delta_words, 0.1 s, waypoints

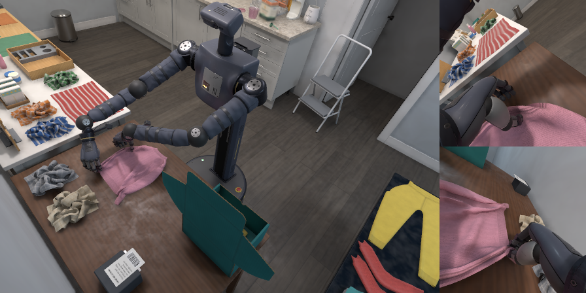R -471 1026 808, 9 99 -11, 30 -13 -95, 0, tips 14 41 125, 21 53 126, 4 53 126, -12 47 121, -28 49 110. L -374 1033 969, 3 100 2, 74 -1 -68, 47, tips 15 -16 124, 21 -78 126, 4 -78 125, -12 -78 122, -28 -80 109. Base. Camera 1057, 8 71 70, 99 -11 0

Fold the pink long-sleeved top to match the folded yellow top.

R right 0t506543474i497474487m501486493r500500500l500500500 L down 6 tipaway 0 open 1t500500500i500500500m500500500r500500500l500500500
